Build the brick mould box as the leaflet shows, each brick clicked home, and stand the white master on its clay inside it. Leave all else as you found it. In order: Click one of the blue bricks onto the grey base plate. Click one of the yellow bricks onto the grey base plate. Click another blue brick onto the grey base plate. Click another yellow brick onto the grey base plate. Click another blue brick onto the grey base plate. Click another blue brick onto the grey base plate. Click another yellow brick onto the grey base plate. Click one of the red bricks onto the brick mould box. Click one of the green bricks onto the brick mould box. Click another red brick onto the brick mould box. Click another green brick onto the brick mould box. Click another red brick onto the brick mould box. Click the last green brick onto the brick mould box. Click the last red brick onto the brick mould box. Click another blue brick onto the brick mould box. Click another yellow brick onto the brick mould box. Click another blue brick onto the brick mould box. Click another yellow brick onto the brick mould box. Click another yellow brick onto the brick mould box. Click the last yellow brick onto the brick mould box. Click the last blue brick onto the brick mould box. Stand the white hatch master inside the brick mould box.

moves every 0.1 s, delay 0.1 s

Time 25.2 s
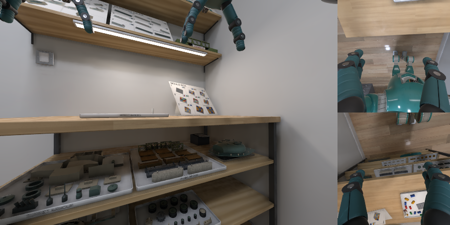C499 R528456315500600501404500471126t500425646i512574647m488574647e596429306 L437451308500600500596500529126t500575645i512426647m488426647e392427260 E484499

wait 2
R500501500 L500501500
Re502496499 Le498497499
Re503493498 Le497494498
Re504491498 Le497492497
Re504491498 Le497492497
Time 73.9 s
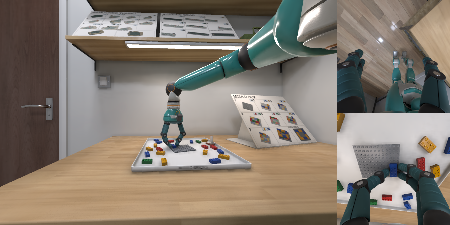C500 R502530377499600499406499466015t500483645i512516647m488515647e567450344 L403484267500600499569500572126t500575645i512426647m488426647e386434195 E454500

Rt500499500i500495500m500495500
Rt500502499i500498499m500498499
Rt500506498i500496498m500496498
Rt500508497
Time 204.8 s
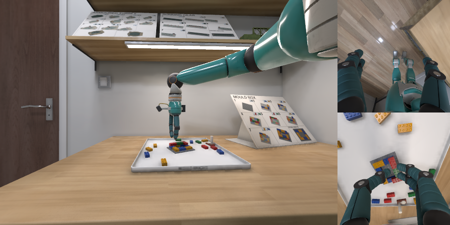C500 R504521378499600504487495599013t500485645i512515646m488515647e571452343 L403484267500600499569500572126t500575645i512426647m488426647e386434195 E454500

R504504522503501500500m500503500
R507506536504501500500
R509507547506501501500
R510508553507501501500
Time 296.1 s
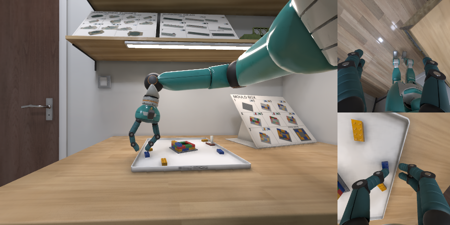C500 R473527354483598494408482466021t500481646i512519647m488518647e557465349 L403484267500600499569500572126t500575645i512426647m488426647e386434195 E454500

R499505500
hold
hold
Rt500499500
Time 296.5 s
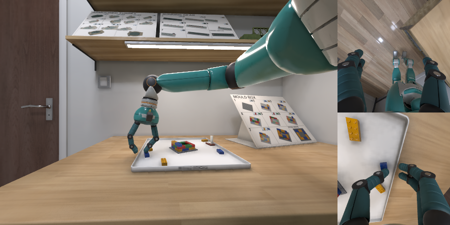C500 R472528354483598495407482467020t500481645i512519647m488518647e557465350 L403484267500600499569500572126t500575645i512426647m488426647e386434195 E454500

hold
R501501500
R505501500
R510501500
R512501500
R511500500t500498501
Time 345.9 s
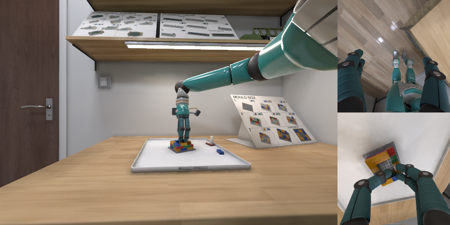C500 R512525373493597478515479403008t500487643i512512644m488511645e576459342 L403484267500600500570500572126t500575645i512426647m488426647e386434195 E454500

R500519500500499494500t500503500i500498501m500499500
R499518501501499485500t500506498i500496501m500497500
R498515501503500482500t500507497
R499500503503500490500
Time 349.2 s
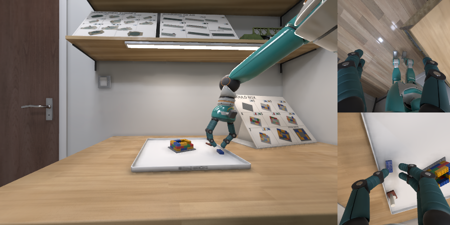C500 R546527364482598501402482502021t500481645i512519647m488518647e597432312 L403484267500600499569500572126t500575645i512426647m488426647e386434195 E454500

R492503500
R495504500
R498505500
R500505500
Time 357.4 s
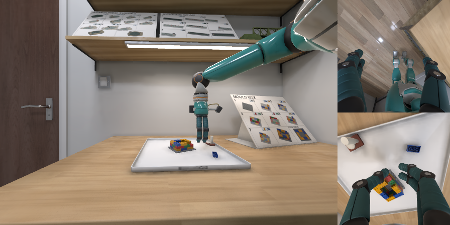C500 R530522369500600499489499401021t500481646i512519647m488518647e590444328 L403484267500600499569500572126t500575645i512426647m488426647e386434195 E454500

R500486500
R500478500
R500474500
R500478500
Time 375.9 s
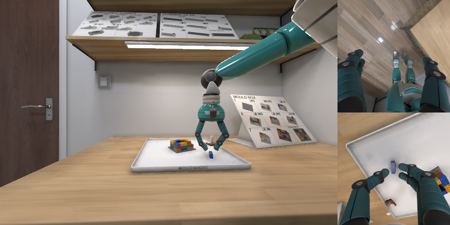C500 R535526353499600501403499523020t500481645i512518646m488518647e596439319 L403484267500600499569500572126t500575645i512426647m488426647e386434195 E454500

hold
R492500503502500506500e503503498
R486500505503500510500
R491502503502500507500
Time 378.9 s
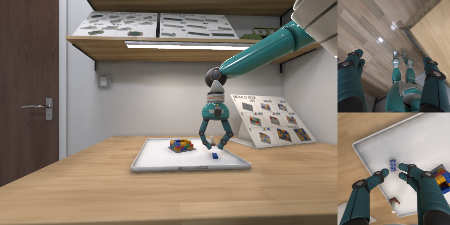C500 R538525353498600501403498524021t500481646i512518646m488518647e598438316 L403484267500600499569500572126t500575645i512426647m488426647e386434195 E454500

R500500500500495499500
R501501501500490499500
R502503502500486500500
R502505503500483500500
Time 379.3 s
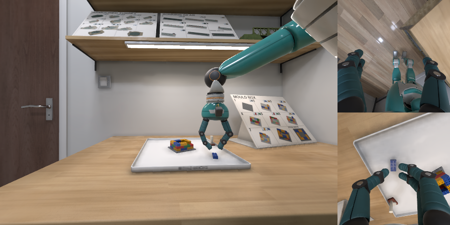C500 R538525353499600501401499513021t500481646i512518646m488518647e598438316 L403484267500600499569500572126t500575645i512426647m488426647e386434195 E454500

R501506503500483500500
R501505502500488500500
R501503501500494500500
hold
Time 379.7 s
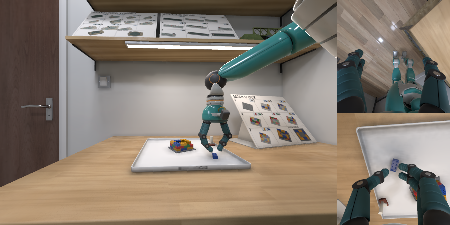C500 R539527354499600500400499492021t500481646i512518646m488518647e597439317 L403484267500600499569500572126t500575645i512426647m488426647e386434195 E454500

hold
hold
Ri500511500
hold
hold
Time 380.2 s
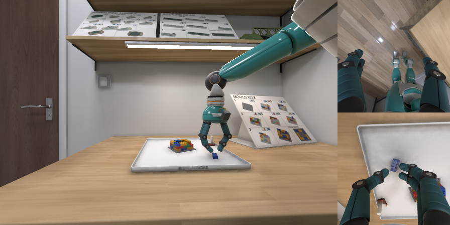C500 R539528354499600500400499492024t500481646i512525646m488518647e597439317 L403484267500600499569500572126t500575645i512426647m488426647e386434195 E454500

hold
hold
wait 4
R500504500
R500508500
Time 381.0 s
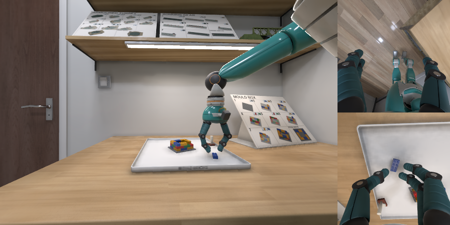C500 R539528354499600501400499492026t500481646i512529646m488518647e597439317 L403484267500600499569500572126t500575645i512426647m488426647e386434195 E454500

R500509500
R499507500
R499506500
R500506500
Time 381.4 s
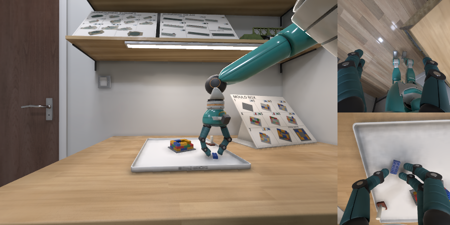C500 R539531354499600500400499492026t500481646i512529646m488518647e596440319 L403484267500600499569500572126t500575645i512426647m488426647e386434195 E454500

hold
Rt500499500
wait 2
R500501500t500504500i500495500m500495500
R500499500
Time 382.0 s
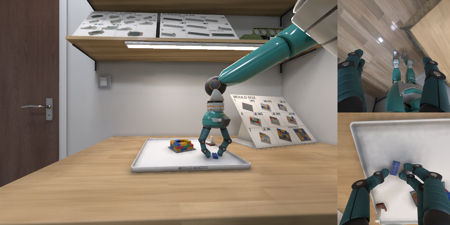C500 R539532354499600501400499492025t500481645i512529646m488518647e596440319 L403484267500600499569500572126t500575645i512426647m488426647e386434195 E454500

Rm500495500
Rt500504500i500495500m500495500
Rt500504500i500496500m500495500
Rt500499500i500496500m500499500
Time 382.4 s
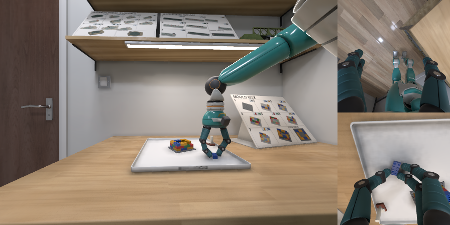C500 R539532354499600501400499492016t500485646i512523646m488513647e596440319 L403484267500600499569500572126t500575645i512426647m488426647e386434195 E454500

Rt500499500i500496500
Ri500495500
Ri500495500
Ri500500499m500498499
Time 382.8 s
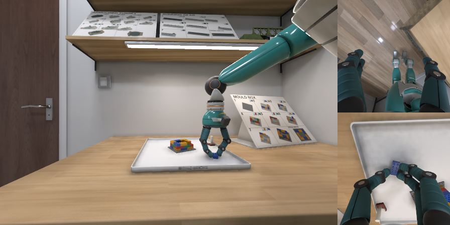C500 R539532354499600501400499492015t500484646i512519647m488513647e596440319 L403484267500600499569500572126t500575645i512426647m488426647e386434195 E454500

Rt500505498i500499499m500496498
Rt500508497i500497499m500494498
hold
R500498500i500496499
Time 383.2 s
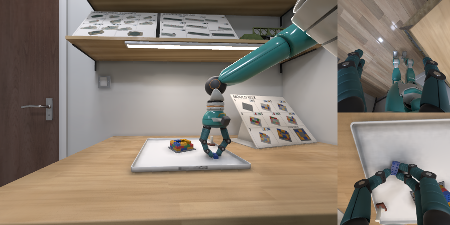C500 R539532354499600501400499492013t500486645i512519646m488512647e596440319 L403484267500600499569500572126t500575645i512426647m488426647e386434195 E454500

R500494500500499500500m500494498
R500487500500498500500
R499482501500495500500
R496481503500487500500
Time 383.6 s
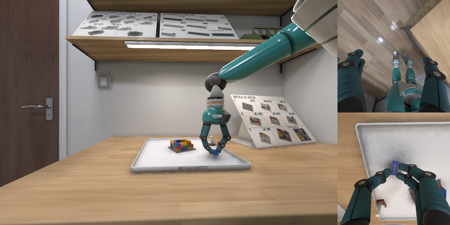C500 R539527354499600501401499488013t500486645i512518646m488512647e597439317 L403484267500600499569500572126t500575645i512426647m488426647e386434195 E454500

R493484506500479500500e501506503
R491491508500472500500
R490496510500467500500
R489499510500464500500
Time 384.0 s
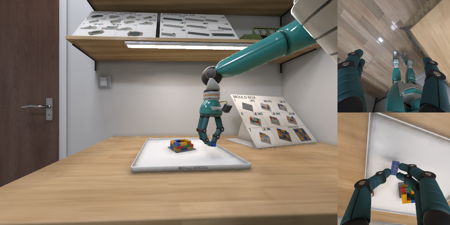C500 R535522358499600500414499450013t500486645i512518646m488512647e597441320 L403484267500600499569500572126t500575645i512426647m488426647e386434195 E454500

R489500510500464500500
R489500510500464500500
R489500510500464499500
R489501510500463500500
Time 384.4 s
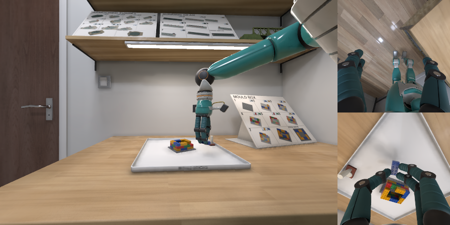C500 R530522362499600499452499412013t500486645i512518646m488512647e593444325 L403484267500600499569500572126t500575645i512426647m488426647e386434195 E454500

R490501510500463500500
R489500510501464500500
R489500510501464500500
R489500510500463500500
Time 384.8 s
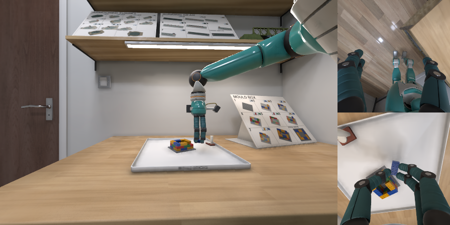C500 R525522366500600500505500400013t500486645i512518646m488512647e589447330 L403484267500600499569500572126t500575645i512426647m488426647e386434195 E454500

R489500510500464500500
R489500510500464500500
R490500509500465500500
R492501508500471500500
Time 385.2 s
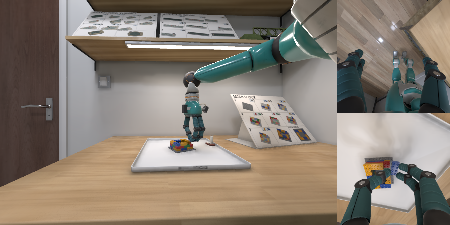C500 R521522370500600499556499417013t500486645i512518646m488512647e585450335 L403484267500600499569500572126t500575645i512426647m488426647e386434195 E454500

R494501506501479500500
R496501503501488500500
R498501501500495500500
hold
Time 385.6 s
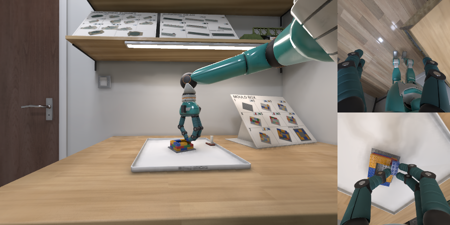C500 R519522372501600500572499431013t500486645i512518646m488512647e583451336 L403484267500600499569500572126t500575645i512426647m488426647e386434195 E454500

hold
R499500501500505500500
R498501502500509500500
R498504501500507500500
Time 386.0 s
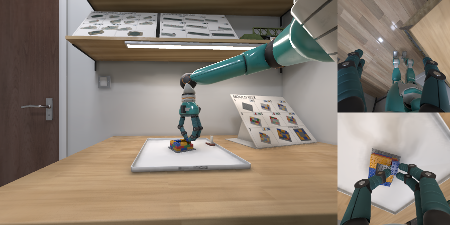C500 R518523373501600500568499426013t500486645i512518646m488512647e582452337 L403484267500600499569500572126t500575645i512426647m488426647e386434195 E454500

R499506500
R500506500
R500505500
R500503500
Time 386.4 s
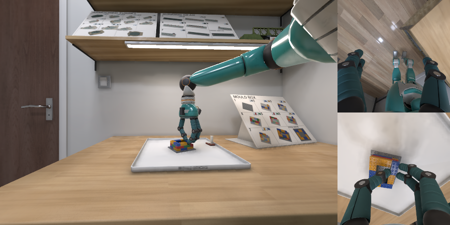C500 R518525373501600500566499425013t500486645i512518646m488512647e582452337 L403484267500600499569500572126t500575645i512426647m488426647e386434195 E454500

hold
hold
R499500500t500505498
R498500500t500504498i500497499m500495498
R498502501t500503499i500498499
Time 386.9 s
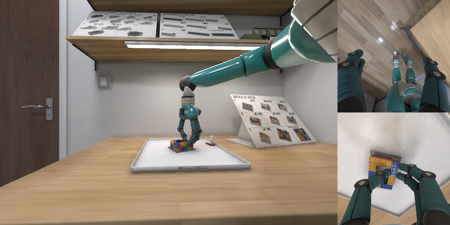C500 R518525373501600500566499425013t500485645i512518646m488512647e582452337 L403484267500600499569500572126t500575645i512426647m488426647e386434195 E454500

R499503501
R500501500i500499500m500496499
R500498500t500503499
Rm500497499
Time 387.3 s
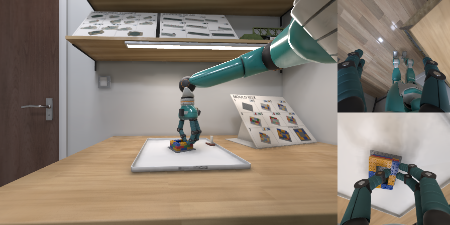C500 R517526373501600500566499425014t500485645i512519646m488512647e582453337 L403484267500600499569500572126t500575645i512426647m488426647e386434195 E454500

R500499500500501500500
R500501500500502500500
R500503500
R500501500500500500500
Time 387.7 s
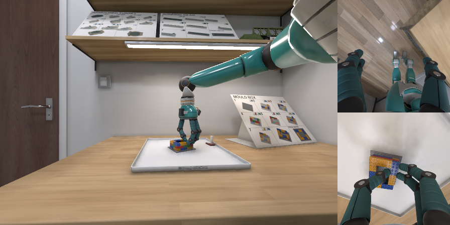C500 R517526373501600500565499424014t500485645i512519646m488512647e582453337 L403484267500600499569500572126t500575645i512426647m488426647e386434195 E454500

R500498500500499500500
R501498499
R502499499
hold
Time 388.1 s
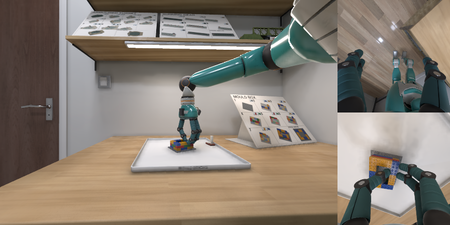C500 R518525373501600500565499424014t500485645i512519646m488512647e582452337 L403484267500600499569500572126t500575645i512426647m488426647e386434195 E454500

hold
hold
Rt500501500i500499500m500498500
Rt500499500i500499500m500499500
Rt500498500i500502500m500502500
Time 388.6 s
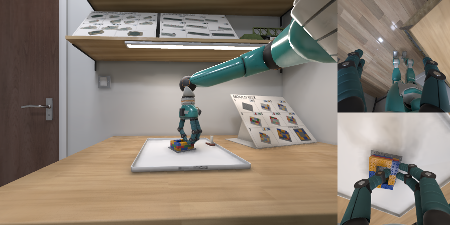C500 R518525373501600500565499424015t500484646i512519647m488513647e582452337 L403484267500600499569500572126t500575645i512426647m488426647e386434195 E454500

Rt500497500i500503500m500503500
hold
Rt500498500i500501500m500505500
Ri500497500
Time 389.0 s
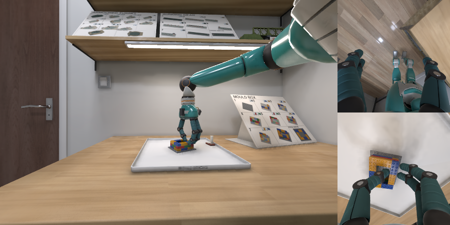C500 R518525373501600500565499424020t500481646i512521647m488516647e582452337 L403484267500600499569500572126t500575645i512426647m488426647e386434195 E454500

Rt500499500
hold
Ri500499500
R500497500
R500491501500502500500
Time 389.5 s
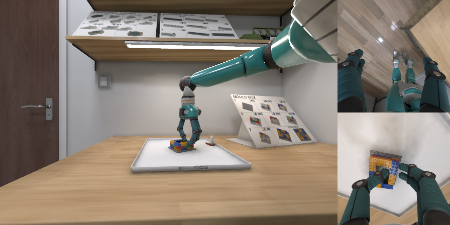C500 R518525373501600500565499424021t500481646i512519647m488519647e582452337 L403484267500600499569500572126t500575645i512426647m488426647e386434195 E454500

R501489503502509501500
R501492505504518502500
R501495505504518501500
hold
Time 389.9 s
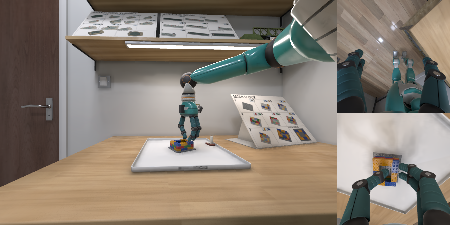C500 R518521374499600504551504414021t500481646i512519647m488519647e583451336 L403484267500600499569500572126t500575645i512426647m488426647e386434195 E454500

R500500500500502500500
R500500500
hold
R500500501501505501500
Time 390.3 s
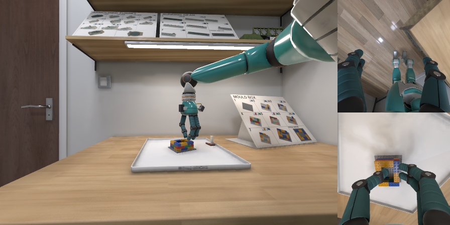C500 R518521375499600504547504412021t500481646i512519647m488519647e583451336 L403484267500600499569500572126t500575645i512426647m488426647e386434195 E454500

R501500503503514502500
R501499505504520502500
R501499505504522502500
R501501504503518502500
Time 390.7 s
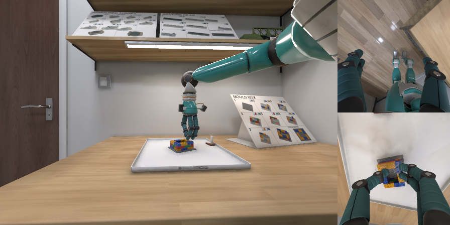C500 R519521376498600510522510403021t500481646i512519647m488519647e584450335 L403484267500600499569500572126t500575645i512426647m488426647e386434195 E454500

R501502502501509503500
R502507499500502506500
R503516497499499509500
R503518497
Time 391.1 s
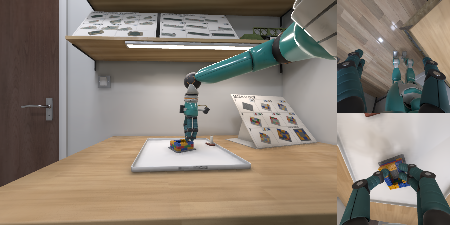C500 R519523376490599511514512402019t500481646i512517645m488517646e587448332 L403484267500600500570500572126t500575645i512426647m488426647e386434195 E454500

R502517498500500499500
R500516500501500490500i500505504
R499515501502500482500i500508505m500507503
R499505504502500485500i500509505m500508504
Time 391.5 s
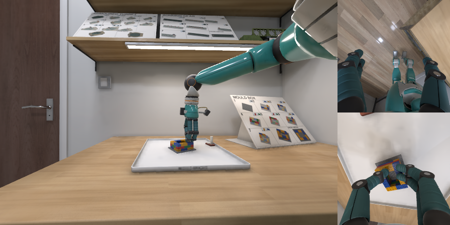C499 R519524376502599512515512402015t500481645i512512644m488513643e584451336 L403484267500600500569500572126t500575645i512426647m488426647e386434196 E454500

R499489507500500496500i500511505m500510505
R499481503496500504500i500511504m500510505
R497484491491500506500i500503501m500504502
R497493487491500504500i500497499m500498500
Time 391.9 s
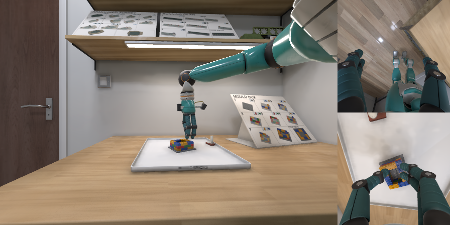C500 R518518374501600506515505401025t500480646i512523649m488523648e583451336 L403483267500600499570500572126t500575645i512426647m488426647e386434195 E454500

R498498493495500502500i500496498m500496498
hold
Ri500498499m500498499
hold
R501502502502500500500
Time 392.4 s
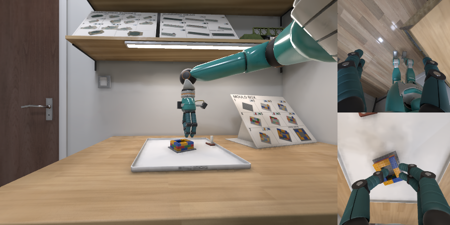C500 R518518373499600501515501401021t500480646i512519647m488519647e583451336 L403484267500600500569500572126t500575645i512426647m488426647e386434195 E454500

R502506506504499500500
R503507509505499501500
R502506510506500501500
R502505508505500501500
